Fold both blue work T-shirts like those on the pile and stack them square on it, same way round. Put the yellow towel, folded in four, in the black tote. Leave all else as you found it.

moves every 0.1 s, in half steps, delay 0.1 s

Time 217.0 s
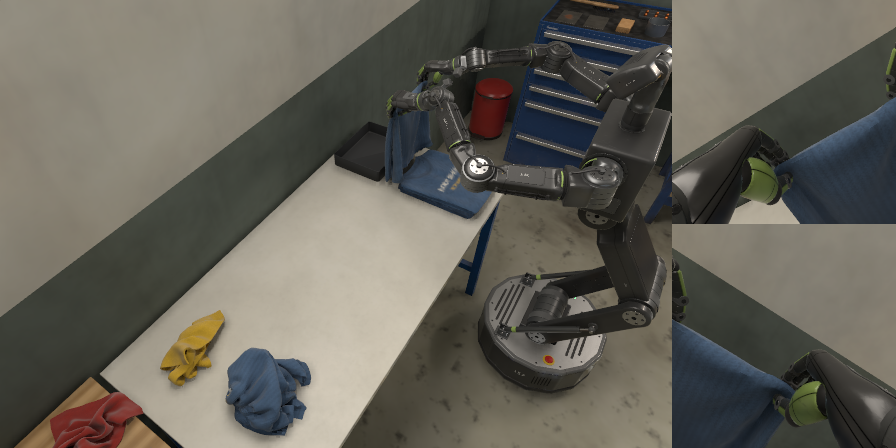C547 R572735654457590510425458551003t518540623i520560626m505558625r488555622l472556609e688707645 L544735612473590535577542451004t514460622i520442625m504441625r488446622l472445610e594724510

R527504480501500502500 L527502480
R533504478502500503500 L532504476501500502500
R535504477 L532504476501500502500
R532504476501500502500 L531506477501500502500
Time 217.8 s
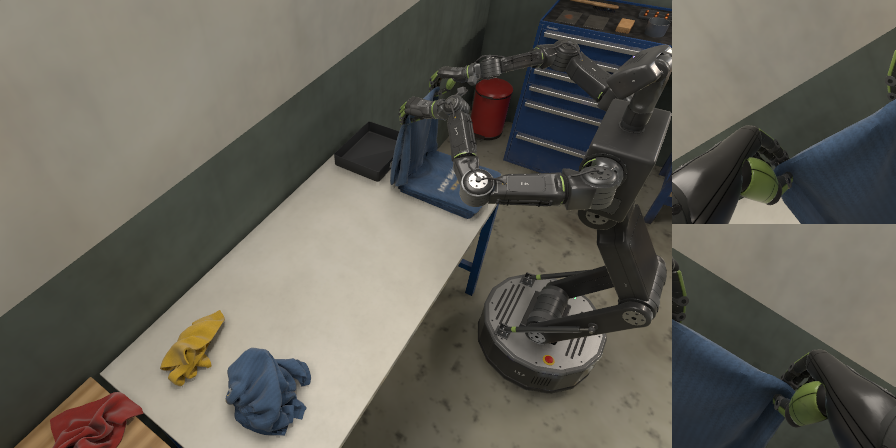C547 R584737646454588512426455551003t518540623i520560626m505558625r488555622l472556609e697708650 L556737604471588537575545452004t514460622i520442625m504441625r488446622l472445610e592728500

R533514478501502502500e516504508 L533514478501500502500
R532516476502500503500e516506508 L531516477501500502500
R533518478 L531518477501500502500
R532516479501500502500 L532516479502498503500
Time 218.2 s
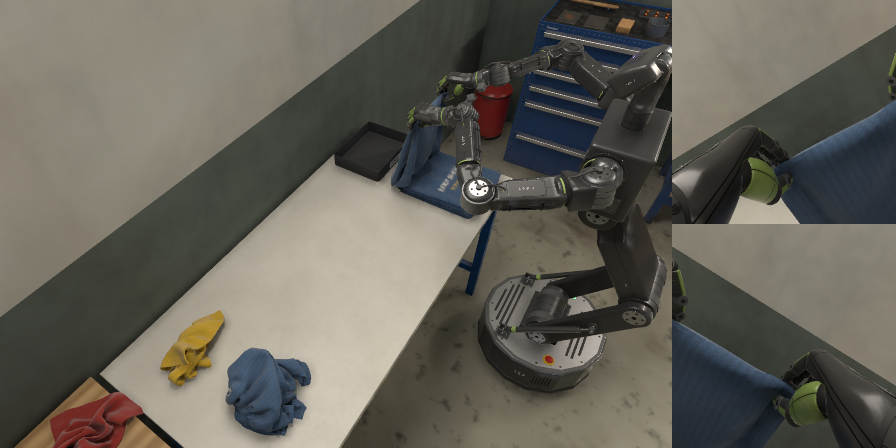C547 R591741641453587513427453550003t518540623i520560626m505558625r488555622l472556609e702709653 L562740599470587538575546453004t514460622i520442625m504441625r488446622l472445610e592731495

R532516479 L533516478e500510480
R532516476501500502500 L533516478501500502500e500506480
R533518478502500503500 L533516478
R533516478 L533518478501500502500
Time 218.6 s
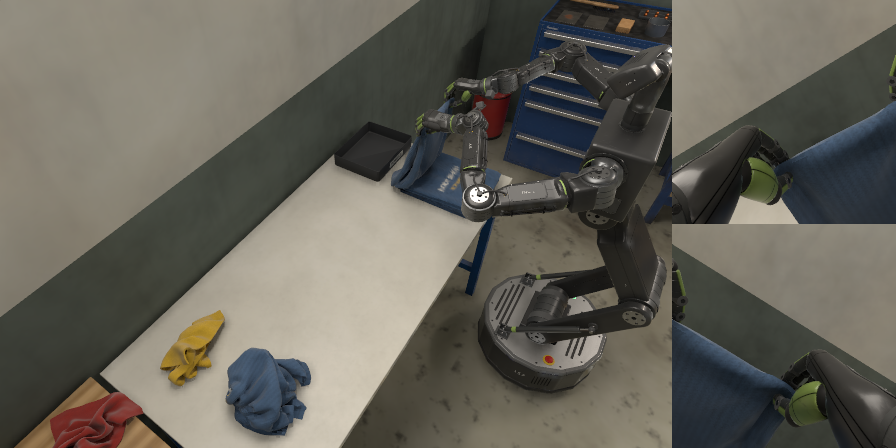C547 R597745637452586514428452550003t518540623i520560626m505558625r488555622l472556609e706712655 L569745595468586539574548454004t514460622i520442625m504441625r488446622l472445610e592734490

R533516478501500502500 L532518479
R530520480501502502500 L530520480502500503500
R527524480502500503500 L529522481
R527524480502500503500e507510502 L527526480501498504500
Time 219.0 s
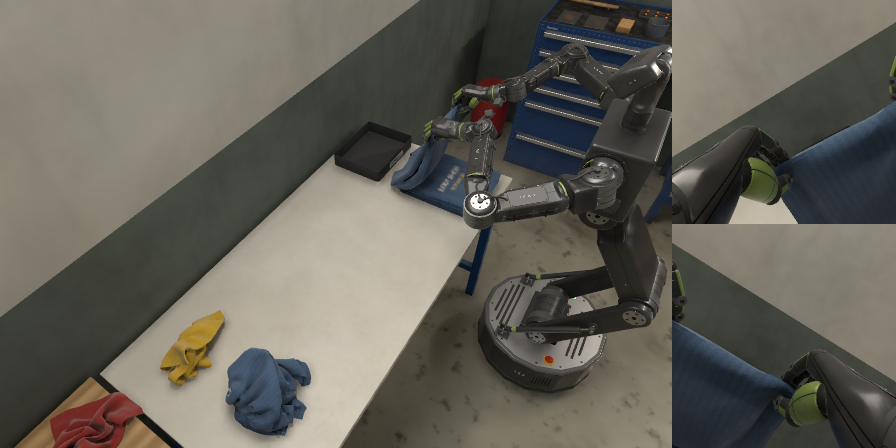C547 R604749633450585515430450550003t518541623i520560626m505558625r488555622l472556609e709715656 L576749591467585541573551454004t514460622i520442625m504441625r488446622l472445610e593737487

R529524481 L527524480
R529522481502500503500 L529524481502500503500
R529524481502500503500 L527524483502500503500
R526524481502500503500 L527524483502500503500
